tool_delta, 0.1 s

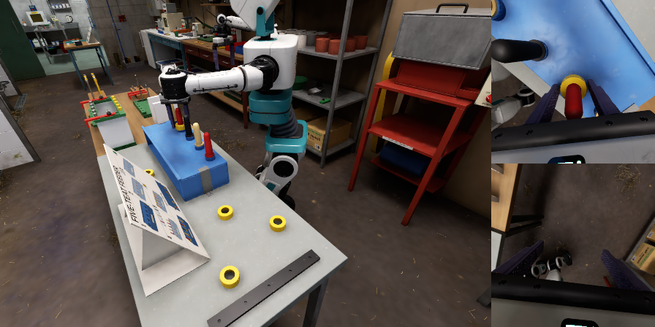R -150 367 1651, 0 100 0, 67 0 74, 128. L -339 509 1077, 0 100 0, -100 0 5, 64. Base. Camera 643, -3 57 82, 100 4 0

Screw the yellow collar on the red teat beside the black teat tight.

R500500500 L500500500500500500479 B500500500
